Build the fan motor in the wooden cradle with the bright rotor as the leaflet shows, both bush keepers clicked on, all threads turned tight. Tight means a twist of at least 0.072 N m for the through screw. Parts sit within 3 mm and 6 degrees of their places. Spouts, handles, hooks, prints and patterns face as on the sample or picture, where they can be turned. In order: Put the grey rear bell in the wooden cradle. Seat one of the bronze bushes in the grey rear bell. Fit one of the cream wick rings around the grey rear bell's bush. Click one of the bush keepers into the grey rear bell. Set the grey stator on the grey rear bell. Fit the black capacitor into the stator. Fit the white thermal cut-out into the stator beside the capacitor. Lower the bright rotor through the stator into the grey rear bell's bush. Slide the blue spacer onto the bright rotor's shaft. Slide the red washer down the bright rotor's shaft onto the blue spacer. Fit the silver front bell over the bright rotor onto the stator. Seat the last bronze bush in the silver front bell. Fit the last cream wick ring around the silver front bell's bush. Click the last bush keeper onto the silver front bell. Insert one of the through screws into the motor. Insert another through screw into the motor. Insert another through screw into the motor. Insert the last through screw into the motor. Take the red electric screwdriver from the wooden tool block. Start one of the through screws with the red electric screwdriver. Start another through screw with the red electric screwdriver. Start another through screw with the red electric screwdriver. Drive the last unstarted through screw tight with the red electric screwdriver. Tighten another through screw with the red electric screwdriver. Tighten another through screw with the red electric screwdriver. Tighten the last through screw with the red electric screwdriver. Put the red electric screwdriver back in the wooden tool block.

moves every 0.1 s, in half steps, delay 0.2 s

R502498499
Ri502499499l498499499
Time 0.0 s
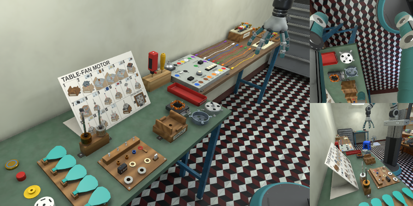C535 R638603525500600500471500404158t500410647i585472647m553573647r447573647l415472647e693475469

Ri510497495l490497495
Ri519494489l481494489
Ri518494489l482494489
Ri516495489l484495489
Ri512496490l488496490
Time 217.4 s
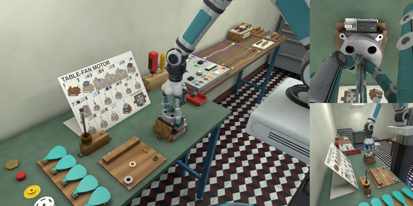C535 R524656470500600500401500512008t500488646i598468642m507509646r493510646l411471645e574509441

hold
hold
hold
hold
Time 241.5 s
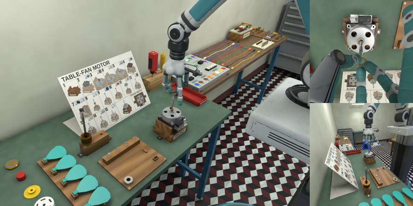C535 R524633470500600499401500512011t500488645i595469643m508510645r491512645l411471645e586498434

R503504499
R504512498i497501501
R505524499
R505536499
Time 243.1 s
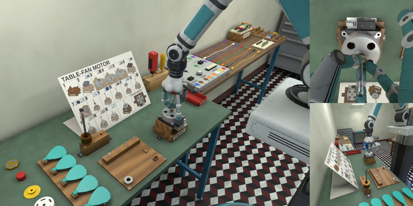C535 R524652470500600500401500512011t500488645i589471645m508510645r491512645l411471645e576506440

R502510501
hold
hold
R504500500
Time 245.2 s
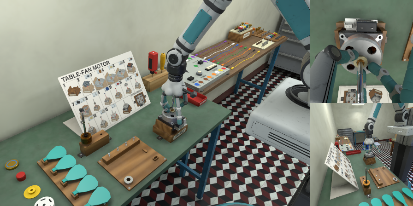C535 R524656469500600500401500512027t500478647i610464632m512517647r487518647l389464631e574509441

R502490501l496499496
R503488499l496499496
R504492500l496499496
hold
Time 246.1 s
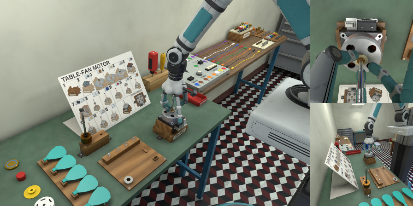C535 R524655470500600500401500512026t500479647i613463629m512517646r487517647l390464631e575508441

R500408496
R488410477
R471434448
R455468424
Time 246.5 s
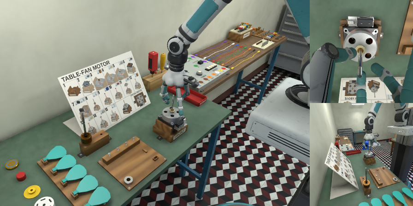C535 R524642469500600500401500512037t500473647i613463629m516522646r485521647l390464631e582501436

R449500414
R449520409
R449528409500498500500
R451530410
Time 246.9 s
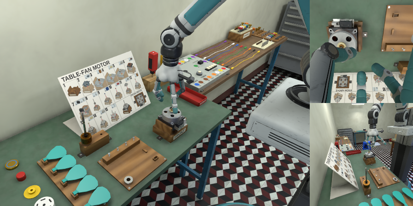C535 R515634455500600501401500512038t500473647i613463629m516522647r484522647l390464631e582499428

R453534411499498502500
R452540413
R452548417
R455554419497498501500
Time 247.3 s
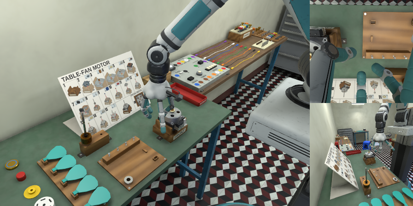C535 R504641435500600501401500511038t500473647i613463629m516522647r484522647l390464631e573504421

R457556420
R456558422499498502500
R456558422
R459558424
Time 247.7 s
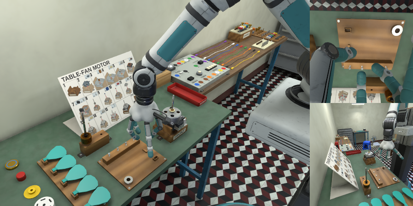C535 R493652417501600500401501510038t500473647i613463629m516522647r484522647l390464631e561514414

R460558427
R468554441499498502500
R480546463
R492530481
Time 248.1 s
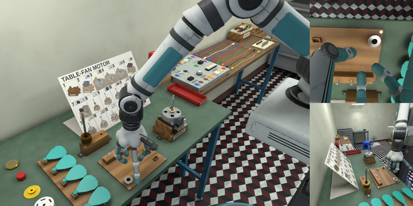C535 R483665401501600500400501510038t500473647i613463629m516522647r484522647l390464631e551527406

R500512493
hold
hold
R505516499
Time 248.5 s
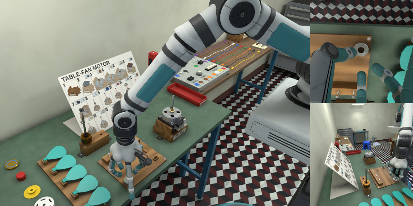C535 R480673395500600500400500509038t500473647i613463629m516522647r484522647l390464631e548533403

R509534496
R509540496
R507536497
R505528499
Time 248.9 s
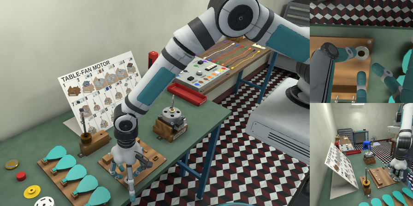C535 R481677395500600500400500509038t500473647i613463629m516522647r484522647l390464631e547536402

R503520499
R502508501
hold
hold
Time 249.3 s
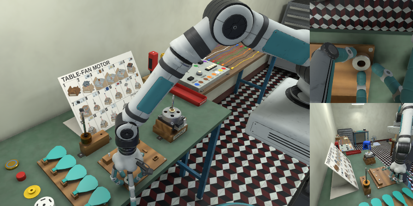C535 R482683394500600500400500509038t500473647i613463629m516522647r484522647l390464631e545540402

hold
Rt500504500m498497500r502496500l498499498
Rt500506500m497496500r503495500
Rr503495500
Rt500506500m497496500r504495500
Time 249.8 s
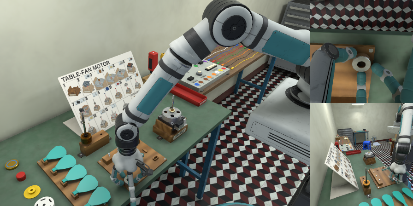C535 R482684394500600500400500509035t500475647i613463629m515521647r485521647l390464632e544541402

Rt500502499m500499500r501498499
Rt500507496i498501502m497496497r504494496l499500499
Rt500512493i494502505m494492495r507490494l502501501
Rt500516491m491489493r509488492l505502504
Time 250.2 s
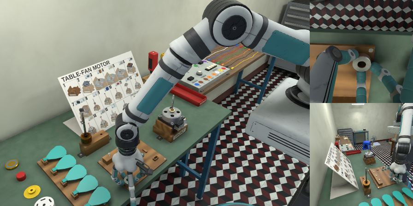C535 R482684394500600500400500509030t500478648i613463629m514519647r486518648l390464631e544541402

Ri494502505l506502505
Ri494502505l504501503
Rt500514493i494502505l502501502
Ri494502504l501500501
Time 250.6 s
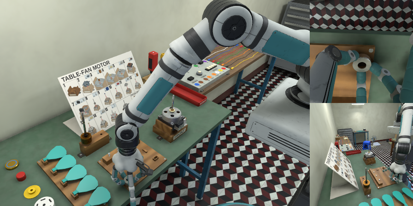C535 R482684394500600500400500509027t500479646i607465634m513518646r487518647l398467638e544541402

Ri494502504
R504486505i493502504l501500500
R509466512i493502504
R517444526i493502504
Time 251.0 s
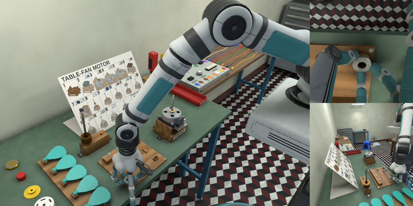C535 R482684394500600500400500509027t500479646i600468639m513518646r487518647l400467640e544541402

R526430541i493502504
R534424553500502500500
R537422559
R537422562
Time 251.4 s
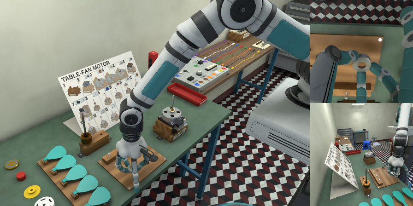C535 R485672401500600500400500509027t500479646i592470644m513518646r487518647l405469643e549531405

R536420561
R537420559501502498500
R538422560
R537424562
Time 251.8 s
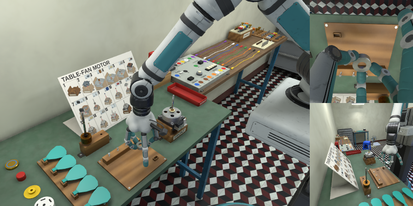C535 R493655414499600500400499510027t500479646i590471645m513518646r487518647l405469643e559516412

R538426565
R542434570
R547446577500502500500
R548462583
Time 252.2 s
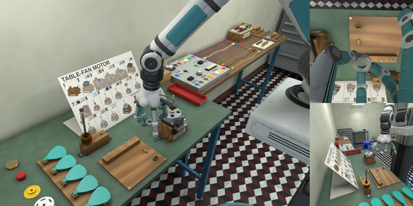C535 R501639428500600500401500510027t500479646i590471645m513518646r487518647l405469643e571505418

R551476586
R552486589
R553490590501502498500
R554492588
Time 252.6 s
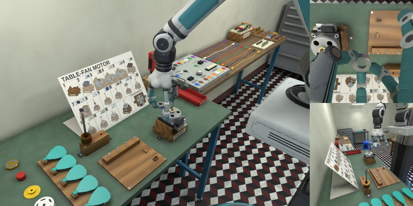C535 R511632446499600499401499511027t500479646i590471645m513518646r487518647l405469643e581499424

R552494585
R544500571
R530510548
R517512526
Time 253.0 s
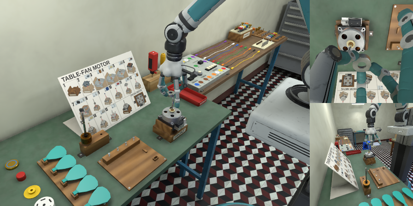C535 R522631465500600499401500512027t500479646i590471645m513518646r487518647l405469643e586497431

hold
hold
hold
Rm490490493
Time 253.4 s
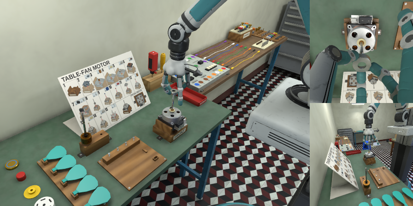C535 R524633470500600500401500512027t500479646i590471645m513518646r487518647l405469643e586498434

R503500502
R504508500
R504518500
R504532500
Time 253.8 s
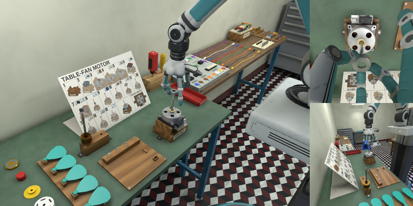C535 R524633470500600500401500512027t500479646i590471645m513518646r487518647l405469643e586498434

R504544500
R503554499
R503558499
R502554501
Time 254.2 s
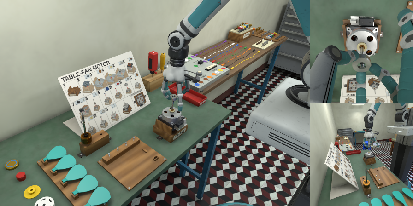C535 R525641470500600500401500512027t500479646i590471645m512518646r487517647l405469643e583501436

R503542499
R503522499
hold
Rm492489494r510489493
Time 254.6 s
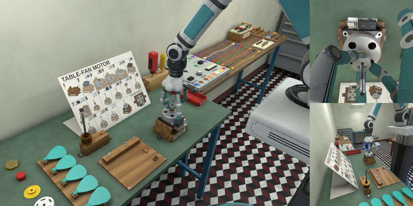C535 R524652470501600500401501512027t500479646i590471645m512518646r487517647l405469643e576506440

hold
R504500500
R504506500
R503512499
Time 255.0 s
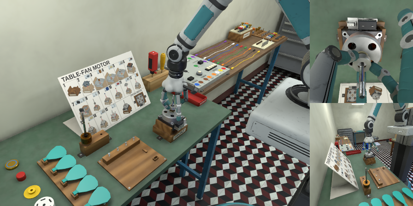C535 R524652470500600500401500512027t500479646i590471645m513518646r487518647l405469643e576507440

R503514499
R503512499
R502508501
R504510500
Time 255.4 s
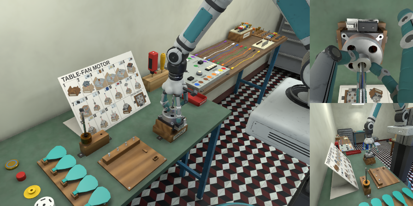C535 R525655470500600500401500512027t500479646i590471645m513518646r488518646l405469643e575508441

hold
R505506499
Rm489490493r507489494
R505506499
